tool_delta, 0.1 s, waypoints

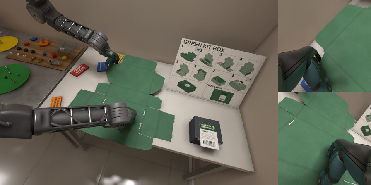R -28 650 298, -9 98 -18, 46 20 86, 29, tips 16 16 107, 16 77 108, 6 43 74, -10 40 66. L -130 603 646, -11 98 -19, -50 -22 -84, 30, tips 15 -16 107, 16 -79 107, 6 -43 74, -10 -40 66. Base. Camera 1455, 5 79 61, 100 -7 0

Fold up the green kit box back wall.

R500499504502500501504t500500499i498509503m500500499r500500500 L507522483500500501501t500500500i500499501m500500499r501500500
